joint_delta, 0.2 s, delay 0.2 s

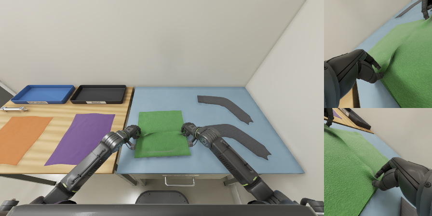R joints 2 32 -29 110 26 -46 17, 459 -126 206, 10 22 -97, 92 35 17, 0, tips 12 29 104, 14 46 105, 6 37 56, -8 35 50, -18 34 44. L joints -1 34 -29 114 19 -47 27, 444 136 207, 12 -21 -97, -95 26 -17, 1, tips 12 -30 103, 14 -49 104, 5 -37 55, -9 -34 50, -18 -35 44. Torso joints 782. Base. Head 0 50. Camera 128 0 834, 64 0 -77, 0 -100 0

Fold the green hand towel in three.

R510497497489506502496527t501481500i498518499m499500505r500500504l500499504 L511497497489506501496526t501520501i499486501m500501507r500500505l500501504 B500500500
